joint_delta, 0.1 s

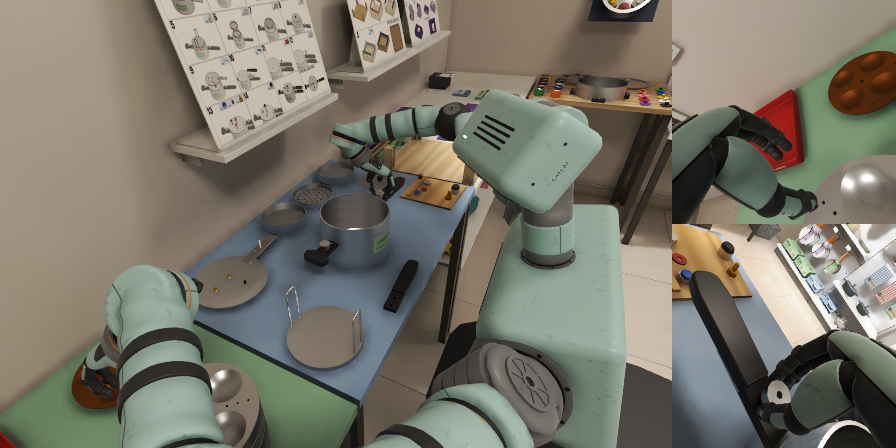R joints 110 69 -108 69 -126 148 -61, 516 -408 113, 0 0 -100, -95 -30 0, 19, tips 12 22 104, 19 53 105, 6 55 105. L joints 135 97 -113 110 -125 83 -138, 539 388 216, 0 0 -100, -91 -42 -1, 44, tips 12 -11 105, 17 -67 105, 3 -68 105. Torso joints 165. Base. Camera 115 512 685, 43 -71 -56, -87 -49 -5

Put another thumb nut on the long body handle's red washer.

R461503535414593527677485t502511497i499495498m500492497 L501501500500500502499499t500500500i500501500m500500500 B500500500
